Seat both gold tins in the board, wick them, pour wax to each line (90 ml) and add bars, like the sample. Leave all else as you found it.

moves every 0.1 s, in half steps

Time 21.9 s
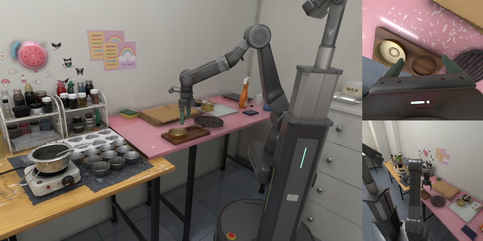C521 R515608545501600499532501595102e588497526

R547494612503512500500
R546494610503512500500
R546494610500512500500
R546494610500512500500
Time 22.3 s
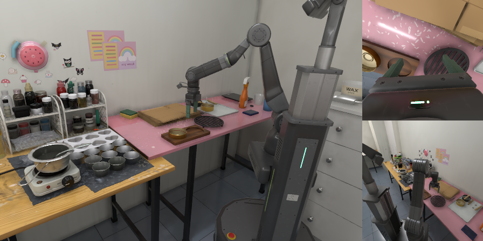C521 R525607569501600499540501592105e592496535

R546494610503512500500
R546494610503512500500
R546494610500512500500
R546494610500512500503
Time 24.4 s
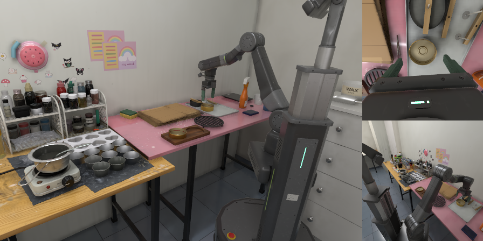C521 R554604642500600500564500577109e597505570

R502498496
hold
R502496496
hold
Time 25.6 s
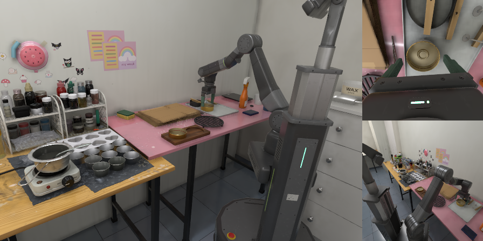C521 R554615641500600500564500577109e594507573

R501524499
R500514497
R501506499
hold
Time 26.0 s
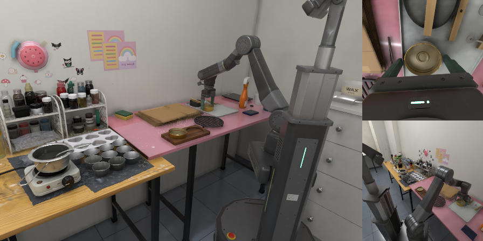C521 R554619641501600500564499577109e593509574

hold
R501498499501500501495
hold
hold
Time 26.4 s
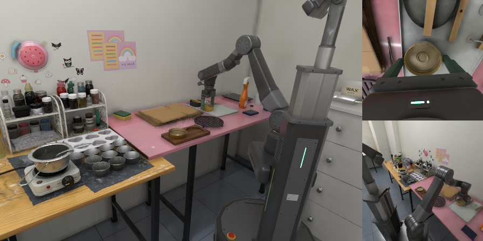C521 R554619641500600501564499577104e593509574

R501498499500500500495
hold
R501498499500500500495
hold
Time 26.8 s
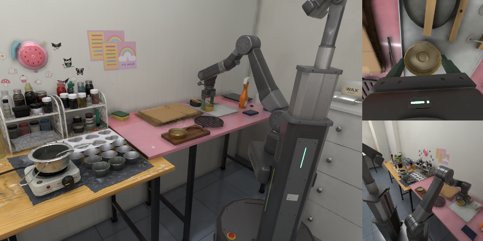C521 R554619641500600501564499577094e593509574

R501498499500500500495
hold
R501498499500500500495
hold
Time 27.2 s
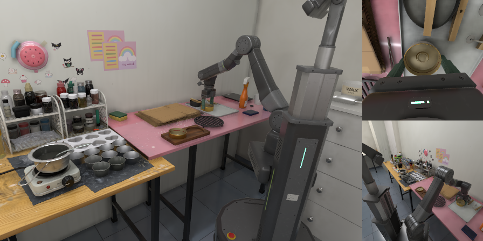C521 R554619641500600501564499577091e593509574

hold
hold
hold
R502472496
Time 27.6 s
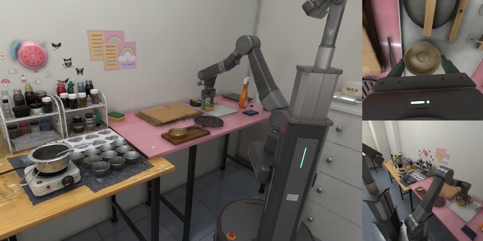C521 R554619641500600501564499577091e593509574

R500446489
R493424466500496500500
R485422437500494500500
R477442406500490500500
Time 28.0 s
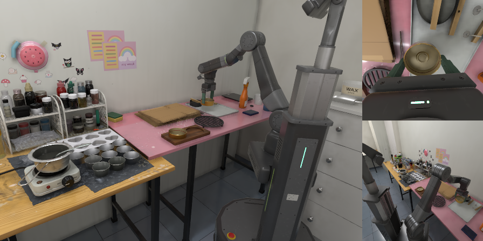C521 R553606634500600501562499578091e597502566

R471472384500486500500
R468492376500486500500
R469498373499486501500
R470502372497486500500
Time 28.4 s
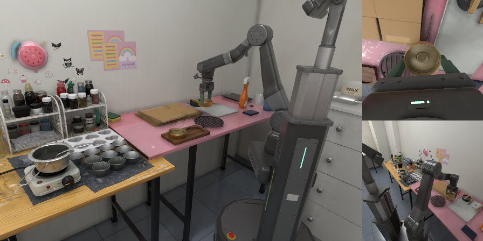C521 R546602609500600501554499584091e600495551

R469502373497486500500
R469502373499486501500
R469502373499488501500
R469502373499488501500
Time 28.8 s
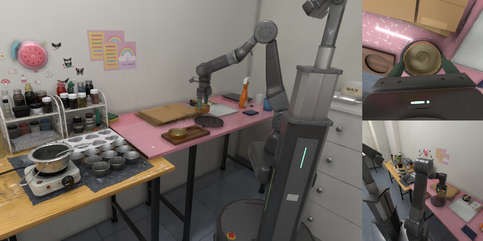C521 R539603582500600501545499589091e602492538

R467502374497486500500
R467502374497486500500
R467502377499486501500
R471502387499488501500
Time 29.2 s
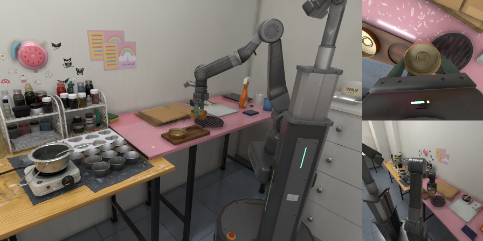C521 R532604555500600501536499593091e602491529

R476502402499490501500
R482512429500492500500
R489522456
R494524479497498500500
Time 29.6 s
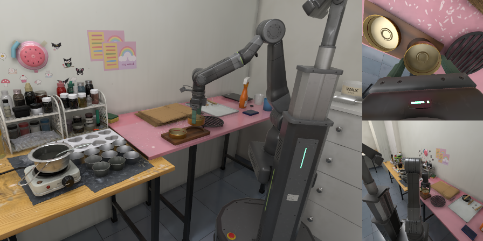C521 R528606539500600501530499595091e600492523

R499518493
R501512501
R501506501
hold
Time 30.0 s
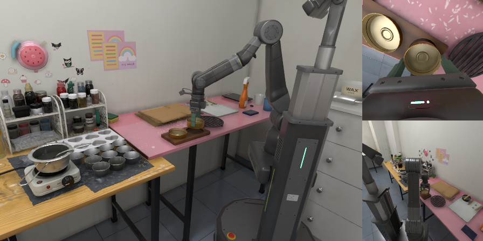C521 R528610538500600500530500595091e598492523

hold
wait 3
R501500504
hold
hold
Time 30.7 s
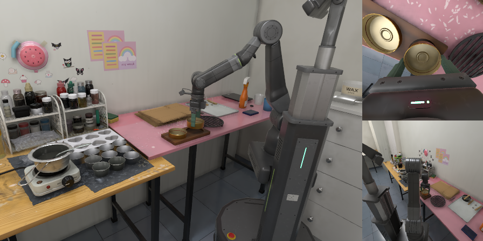C521 R527610538500600500530500595091e598493523

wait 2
R503504500
R501510501
R501516501
R503518503
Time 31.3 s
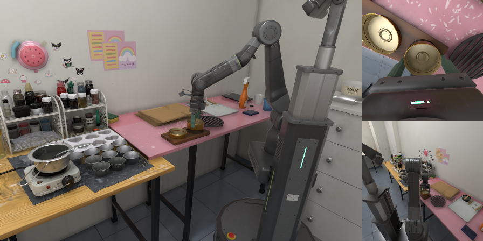C521 R527612538500600500530500595091e596493523

R504518502
R503518500
R503518500
R501516501
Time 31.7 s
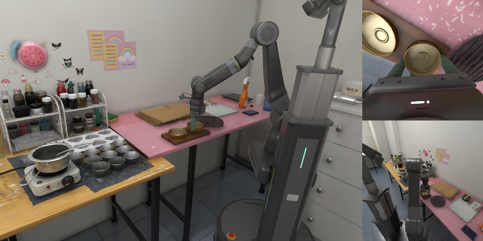C521 R528616538500600500530500595091e594494523

R501512501
R501508501
R500504500
R500502500
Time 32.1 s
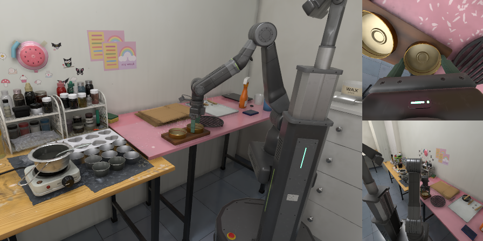C521 R528618538500600500530500595091e592495523

hold
R503500500
hold
hold
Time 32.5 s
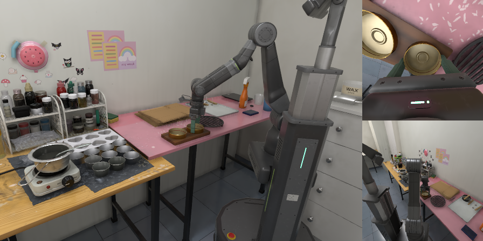C521 R528618538500600500530500595091e592495523

hold
R501500501500500500511
hold
hold
hold
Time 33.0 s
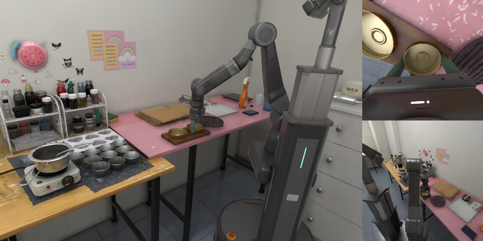C521 R528618538500600500530500595102e592495523

hold
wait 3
R501474501
R505450509500500500495
R517450547500506500500
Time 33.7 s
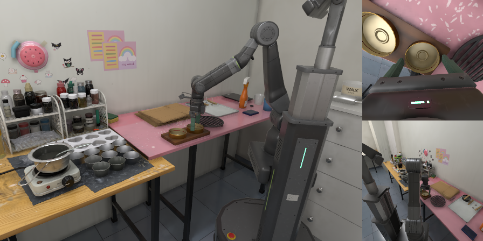C521 R528613539500600500530500595102e596493523

R528466589500512500500
R533482614500514500500
R536490620500514500500
R537494621501514499500
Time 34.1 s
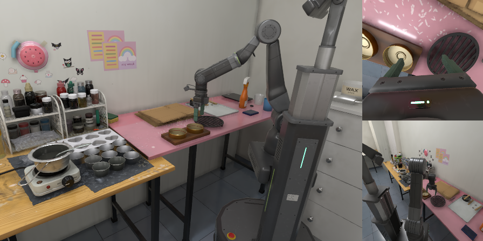C521 R534608560500600499539501592102e600492531

R537496621501514499500
R537496621503514500495
R537494621503514500500
R537494621501514499495
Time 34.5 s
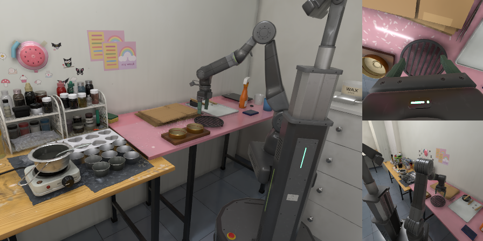C521 R542607586500600500548500588094e601493541

R536494623501514499500
R536494623501514499495
R537494621501516501500
R537496621501516501495
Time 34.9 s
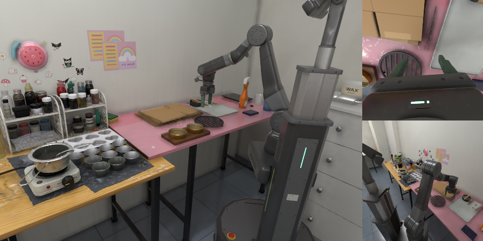C521 R549606612500600500557500582084e599496554

R537494621501514499500
R536494620501514499495
R536494620501514499500
R537494619503514500495
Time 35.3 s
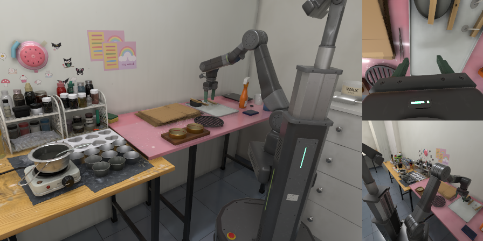C521 R557605639501600500566500575074e598503568

R536494617501514501500
R534492606500514500495
R530494593501512499500
R523496574503508500495
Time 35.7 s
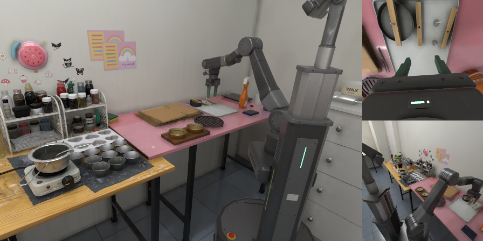C521 R564604662501600499573500568064e598512583

R518496557501506501500
R513496540500506500495
R509496527
R505498514503502500495
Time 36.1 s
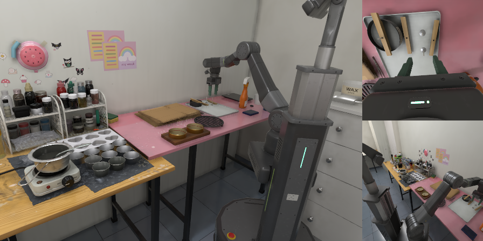C521 R566604672501600499576500566054e598517590

R504496507
R503496500500500500495
hold
R501500499500500500497
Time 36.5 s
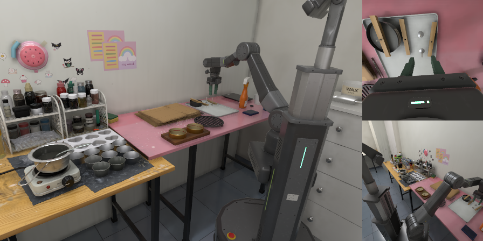C521 R567604673500600500576500565044e598518590

hold
hold
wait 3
R502496496
R503496494
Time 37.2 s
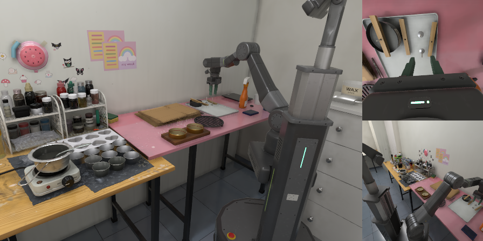C521 R567604673500600500576500565041e598518590

hold
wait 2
R500500497500500500494
R502508496
R502520493
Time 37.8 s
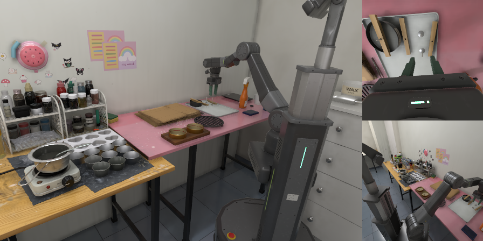C521 R567604672501600500576500565041e598517590

R503532492
R502540493501500501494
R502538496
R503530497500500500493
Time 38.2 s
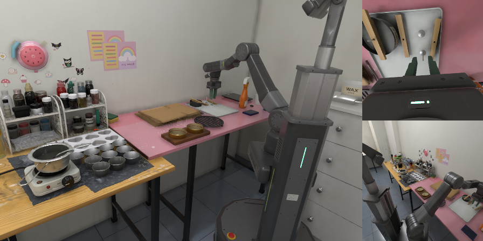C521 R567612671500600500576500565029e597519591

R503520497
R501510499
R501502499
R501500499
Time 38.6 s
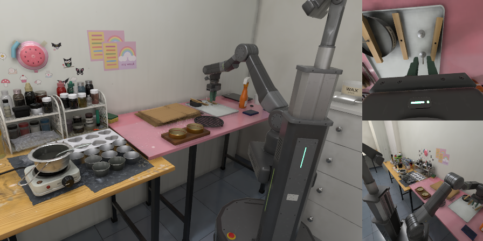C521 R567616671500600500576500565022e597520592

R501498499500500500494
hold
R501498499501500501494
hold
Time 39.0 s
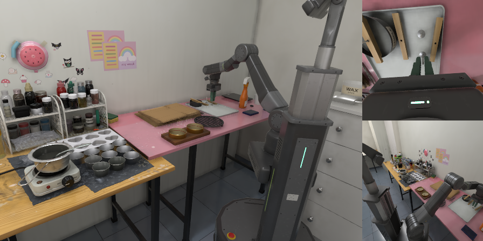C521 R567616671500600500576500565009e597520592

R501498499500500500497
hold
R501498499500500500497
hold
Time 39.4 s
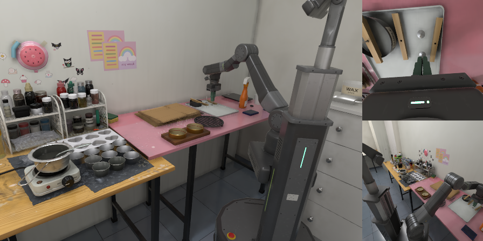C521 R567616671500600500576500565002e597520592

hold
R499474493
R495450483
R482442448501490499504
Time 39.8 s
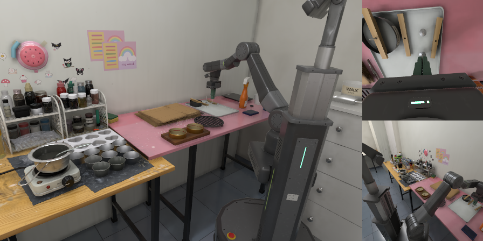C521 R566609669500600500575500566002e597517590

R467454413500480500500
R455468391500474500500
R454482384500474500500
R454490381499474499500
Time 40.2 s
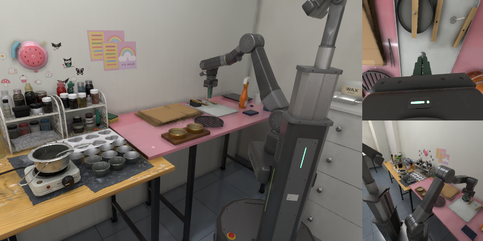C521 R556604646501600501562499579002e597506574

R454490381499474501500
R454488381499474501500
R454488381499474501500
R453490383500474500500
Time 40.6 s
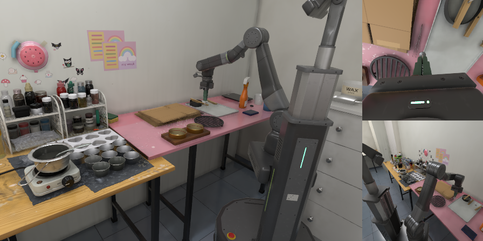C521 R546602621500600501545499589002e597499559

R453490383500474500500
R454488381497474500500
R456490383497474500500
R454490384499474501500
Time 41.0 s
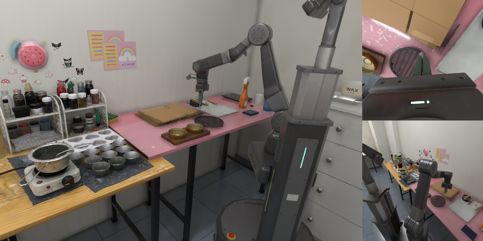C521 R536600596501600501527499596002e598495546

R453488383499474501500
R453490383499474501500
R451490384500474500500
R454490384500474500500
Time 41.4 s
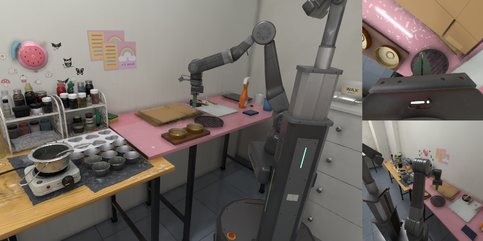C521 R525598570500600501508499600002e598493535

R454490384497474500500
R454490384497474500500
R453490383499474501500
R453492383499472501500
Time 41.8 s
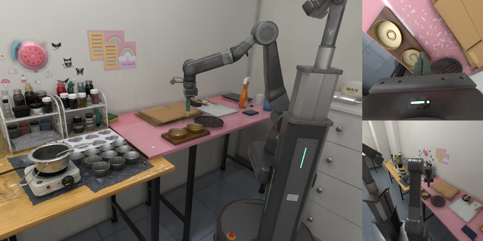C521 R515596545500600501488499599002e595494526

R454494387499472501500
R459502398499476501500
R466510414499480501500
R474516437497488500500
